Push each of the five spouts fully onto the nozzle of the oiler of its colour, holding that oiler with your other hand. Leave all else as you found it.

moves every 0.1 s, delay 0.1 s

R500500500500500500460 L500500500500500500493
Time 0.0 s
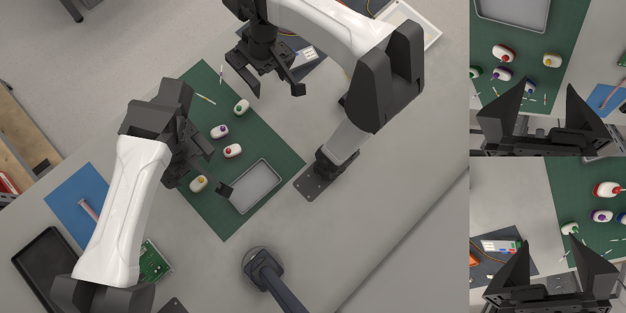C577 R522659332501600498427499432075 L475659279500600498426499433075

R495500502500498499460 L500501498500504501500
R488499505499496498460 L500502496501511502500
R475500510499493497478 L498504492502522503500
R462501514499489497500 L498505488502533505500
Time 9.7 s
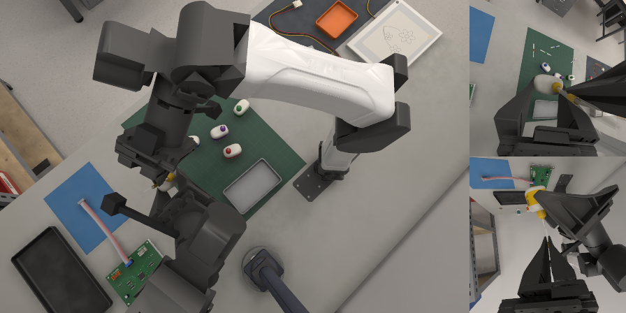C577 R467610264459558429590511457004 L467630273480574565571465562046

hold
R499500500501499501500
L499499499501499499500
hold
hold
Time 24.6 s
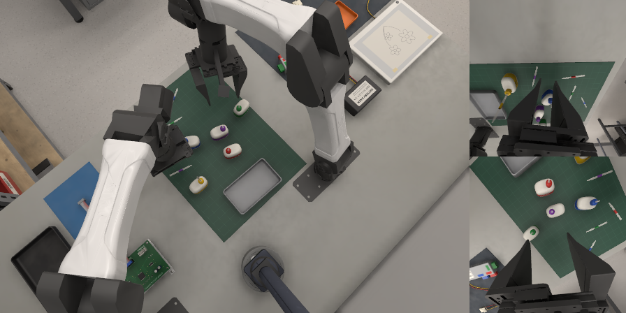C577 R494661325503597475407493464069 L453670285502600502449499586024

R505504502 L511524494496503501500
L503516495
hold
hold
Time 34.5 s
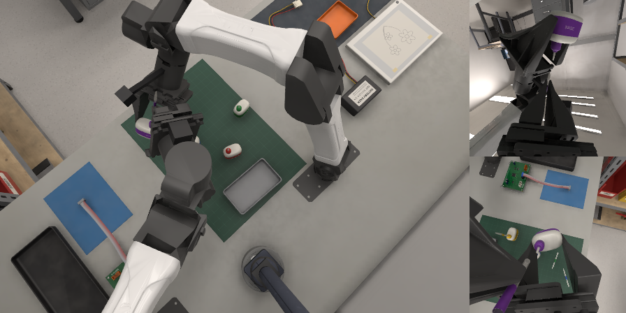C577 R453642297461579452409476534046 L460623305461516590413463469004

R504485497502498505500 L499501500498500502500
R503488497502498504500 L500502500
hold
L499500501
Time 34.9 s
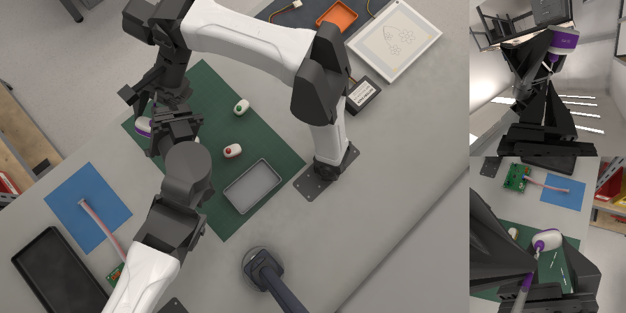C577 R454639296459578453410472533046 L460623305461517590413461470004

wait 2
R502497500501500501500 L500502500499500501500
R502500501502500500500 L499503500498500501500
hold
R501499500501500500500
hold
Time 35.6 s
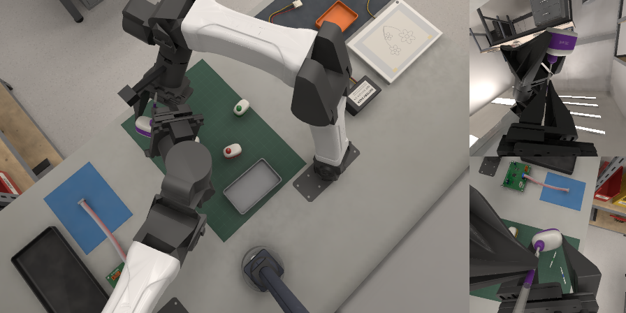C577 R454639297459579454410472532046 L460623305461518590413460470004

L500501500
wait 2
L499509498497500501500
L498516496495500502500
L498516496
hold
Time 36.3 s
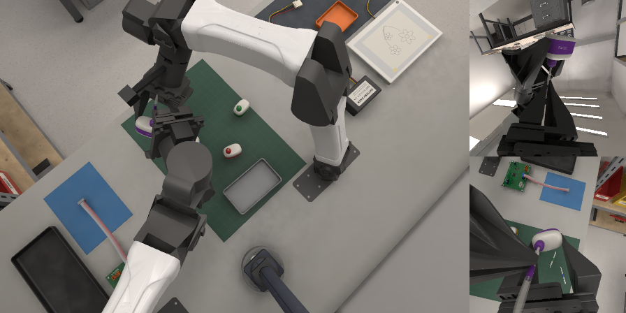C577 R454639297459579454410472532046 L460625304461519590414459471004

L498511498
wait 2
R500491499499500502500 L496520494495499502500
R500485498498500504500 L492532490492498502500
R499478496497499506500 L488545485486498504500
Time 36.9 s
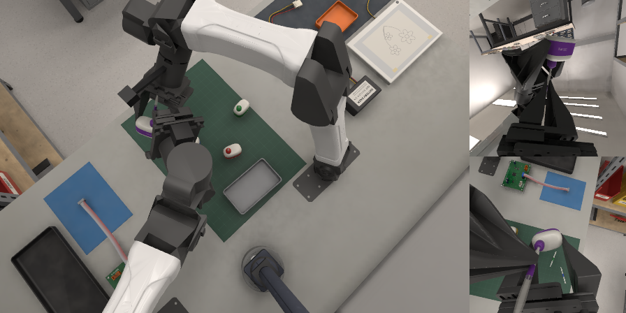C577 R454639297459579454410472533046 L460626304460518590414459470004

R499471496496499508500 L484559479479497508500
R499463494495499510500 L479572472473496510500
R499457494494499512500 L475584466467495512500
R499456493 L474585466466495513500
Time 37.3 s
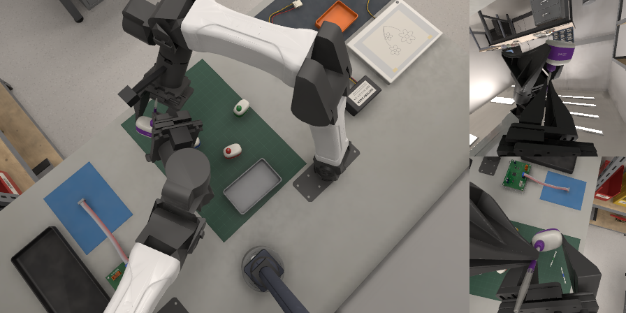C577 R454639297459579454410472533046 L459627304460517590413461469004

L475582467466495513500
hold
R500459493 L476579468466495513500
R499465494495499510500 L481567474472496511500
R499473495496499507500 L487553482478497508500
R499481496497499505500 L492538488485498505500
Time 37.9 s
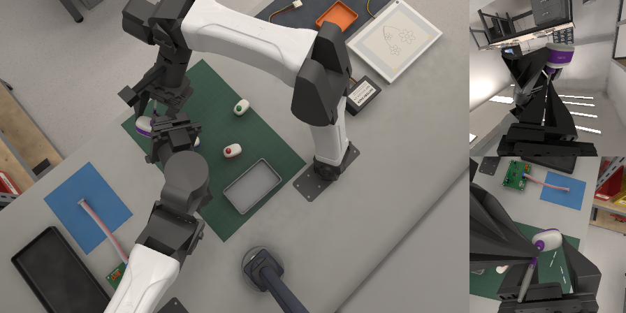C577 R454639297459579455410472533046 L459628303460516590413462469004

R499489497498499503500 L496523493491500503500
R499497498499499501500 L500505499498501500500
R500504499500500498500 L503490503504502498500
R500506500 L503487504505502498500
R500505501 L503488503
R500502500500500499500 L502494502503501499500
R500499499499500500500 L499500501500500500500
R500499500 L500501500
L500501500500501500500
hold
hold
L500501500500501500516
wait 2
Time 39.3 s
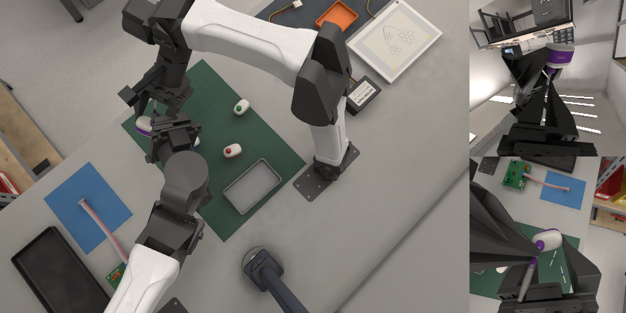C577 R454639297460580455410473533046 L459628304461516591412463469017

hold
L500501497500500500500
L502500491
R502504501501498499500 L504497481500499500500
R507514505505494497500 L507492470
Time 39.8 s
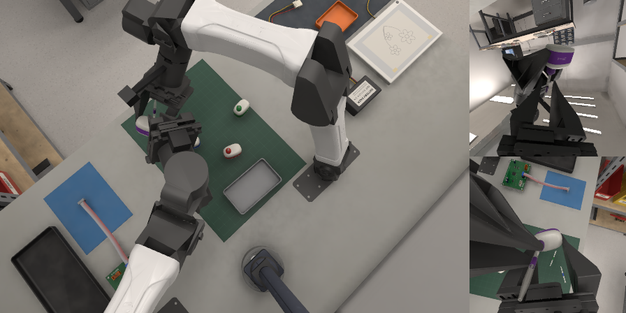C577 R454639297460580455410473533046 L460628303461516591412463469020

R513528510510488495500 L508488461500500500500
R520541517515480493500 L503486455499501501500
R528549522518473492500 L498491464494503504500
R536551526518468490500 L496500484486507508500
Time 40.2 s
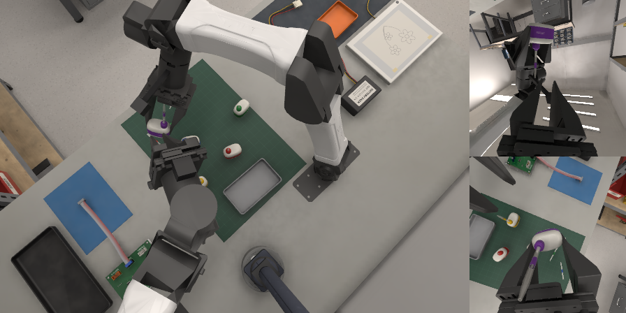C577 R460649300471587459404475514046 L462623290462516591412463470020

R542549528515465488500 L496515507476513512500
R548547528511463486500 L494526527469518514500
R543543524507467488500 L488537536465521511500
R531538519505475491500 L484547537462524507500
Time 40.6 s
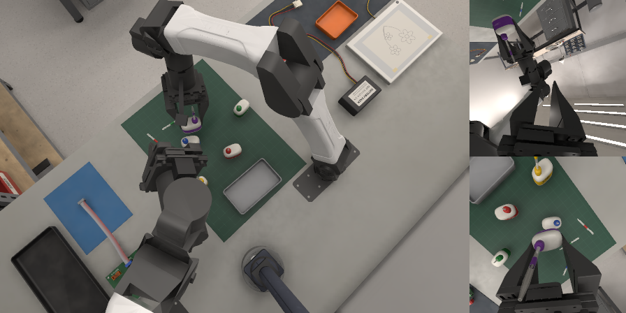C577 R475668310501596472407491465046 L461628290473537589416445497020

R519535513503485494500 L478554529462525500500
R509533507501493497500 L475558521462526493500
R505528502 L473556511465524485500
R503521500 L474551505470522479500
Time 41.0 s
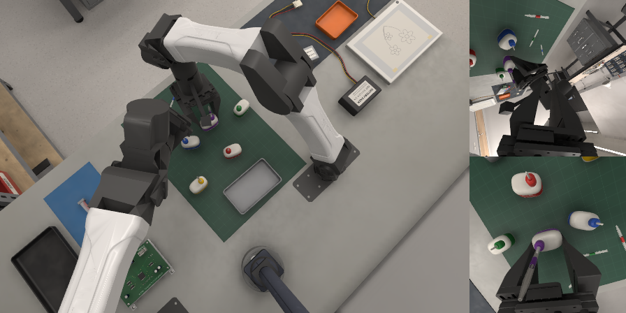C577 R483680315513597479418499443046 L453647302499576565426456551020

R503514500 L477540500478516477500
R503509501 L482528499485511480500
L488515499492505486500
L494507500
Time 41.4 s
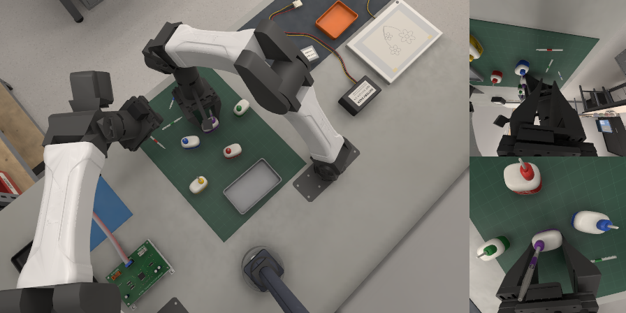C577 R483684315513597479418499443046 L445663303535587534435497576020

hold
hold
R503506500499500498518
hold
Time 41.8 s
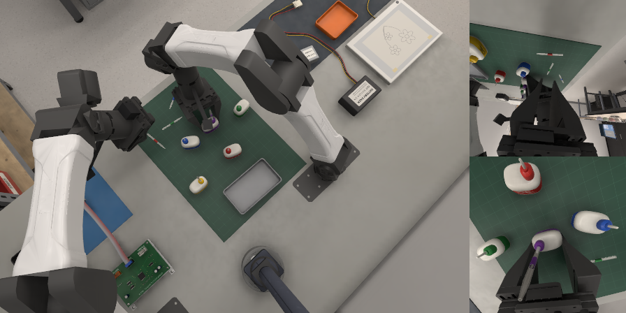C577 R483684315513597479418499443046 L444664303540586532436502576020

hold
hold
R502503501
R501496503
R500485505500500499500 L501503502
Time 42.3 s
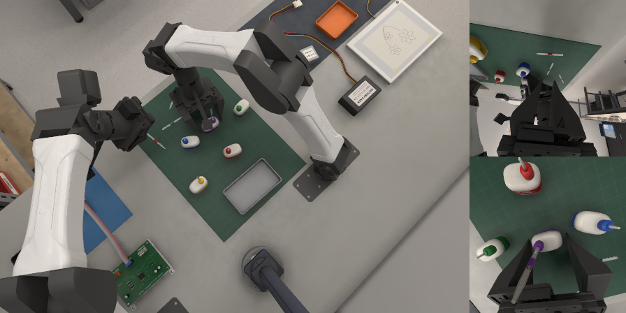C577 R483685315514597479418499443064 L444664303540586532436502576020

R498472509500504501500 L505505507500502500500
R500463513500509502500 L509507514500504500500
R511459517499521502500 L515512523499505499500
R521460519498532502489 L520519528499506499500
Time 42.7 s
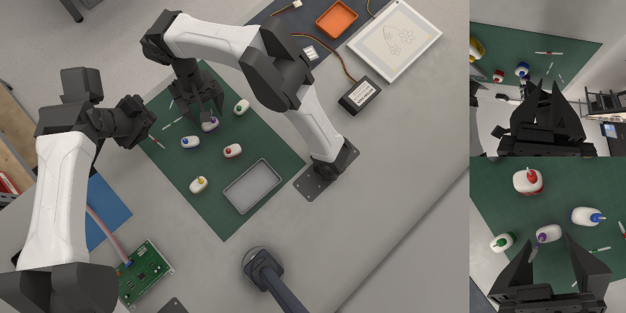C577 R483677318513596477415499447064 L445665305540586531437501578020

R529467522498542504500 L520525526499506499500
R533479521498547504500 L517528519499505500500
R537494517496549504500 L511524509
R537507512494549504500 L506517502
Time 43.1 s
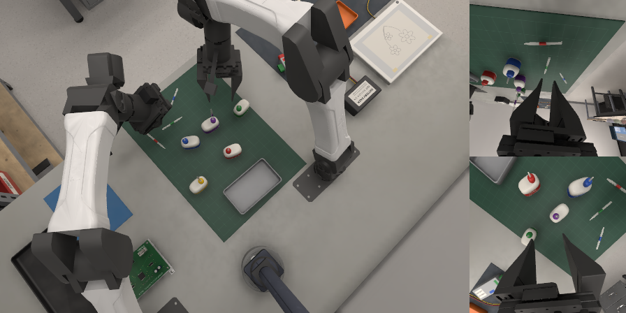C577 R493665327497596473400495496053 L451673315543586528442502582020

R532516508494542503500 L502511500
R524521504495533503500
R514522501496521502500 L502504499
R507519497497511500500
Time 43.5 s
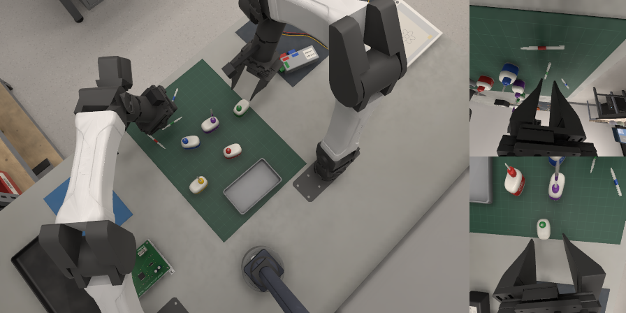C577 R506671331478594473414494551053 L452676315543586527443502582020

R502511498
hold
hold
R501501498
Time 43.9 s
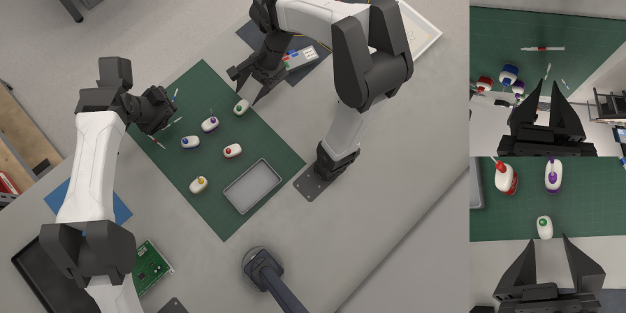C577 R508676331475593473419495559053 L452677315543586527443503582020

R500502498 L501503500
R497504496500502501500 L503510501499500500500
R495508495501502502500 L505518501498499500500
R495515492501503501500 L507524503
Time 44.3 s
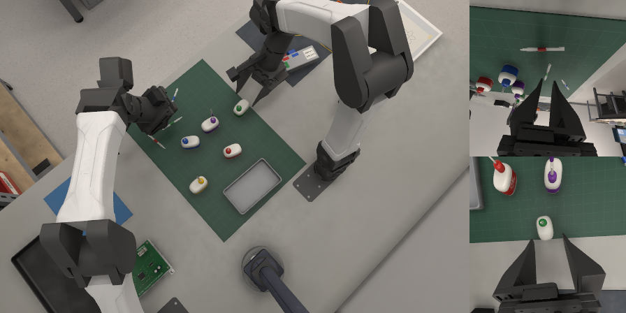C577 R508677330475593474420495560053 L453678315543586527443503582020

R495519490500502501500 L507525503
R496516491499502501500 L506522502
R496511493 L504518500
R497507495
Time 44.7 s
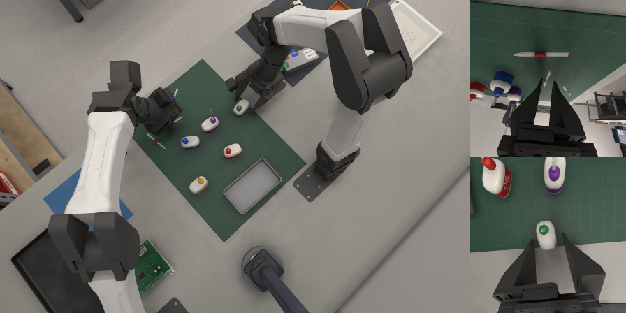C577 R506684328474593475421494562053 L455684317543586527442503582020

hold
R500503496498500499500
R500503496498500499473 L501509498498499500480
hold
